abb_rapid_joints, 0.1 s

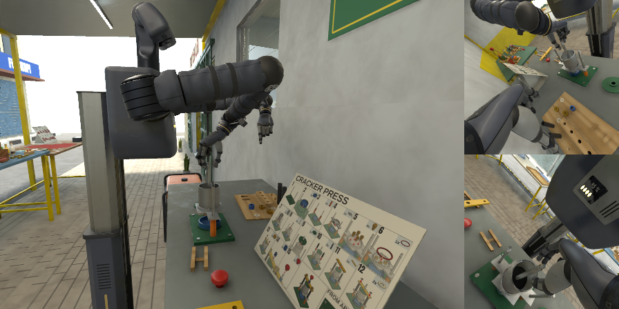R joints 104 0 -110 105 -41 77 69, 259 32 265, -3 -1 -100, -95 -31 4, 32, tips 15 23 125, 24 70 125, 7 70 126, -10 40 66, -21 39 59. L joints 94 50 -91 77 129 -88 -82, 534 250 332, -1 0 -100, 32 95 0, 70, tips 15 12 123, 15 -102 125, 6 -44 74, -10 -40 66, -21 -39 59. Torso joints 849. Base. Camera 162 -871 466, 20 97 -17, 98 -20 1
T_ROB_R: MoveAbsJ [104.4,-0.1,-110.3,104.7,-40.5,76.8,69.4], vmax, fine, tool0;
T_ROB_R: g_MoveTo 32.1;
T_ROB_R: Set_thumb [15.0,23.1,124.7];
T_ROB_R: Set_index [24.1,70.4,125.0];
T_ROB_R: Set_middle [6.7,70.1,125.5];
T_ROB_R: Set_ring [-9.9,40.1,65.9];
T_ROB_R: Set_little [-21.3,38.8,59.3];
T_ROB_L: MoveAbsJ [93.8,50.0,-91.2,76.7,128.7,-87.6,-81.7], vmax, fine, tool0;
T_ROB_L: g_MoveTo 69.6;
T_ROB_L: Set_thumb [15.4,11.6,123.2];
T_ROB_L: Set_index [15.4,-102.4,124.7];
T_ROB_L: Set_middle [6.4,-43.6,74.3];
T_ROB_L: Set_ring [-9.5,-40.4,66.4];
T_ROB_L: Set_little [-21.5,-39.4,59.4];
Set_torso [849.2];
Set_base [0.0,0.0,0.0];

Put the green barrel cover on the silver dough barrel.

T_ROB_R: MoveAbsJ [107.1,2.0,-107.9,106.2,-37.9,78.8,70.8], vmax, fine, tool0;
T_ROB_R: g_MoveTo 31.9;
T_ROB_R: Set_thumb [15.1,23.1,124.8];
T_ROB_R: Set_index [24.1,70.5,124.9];
T_ROB_R: Set_middle [6.7,70.0,125.5];
T_ROB_R: Set_ring [-10.0,40.0,65.5];
T_ROB_R: Set_little [-20.8,38.5,58.7];
T_ROB_L: MoveAbsJ [92.3,55.1,-91.6,85.2,127.8,-83.4,-74.8], vmax, fine, tool0;
T_ROB_L: g_MoveTo 51.4;
T_ROB_L: Set_thumb [15.4,-0.8,124.3];
T_ROB_L: Set_index [15.3,-87.0,120.7];
T_ROB_L: Set_middle [6.4,-43.6,74.4];
T_ROB_L: Set_ring [-9.5,-40.4,66.5];
T_ROB_L: Set_little [-21.2,-39.5,59.1];
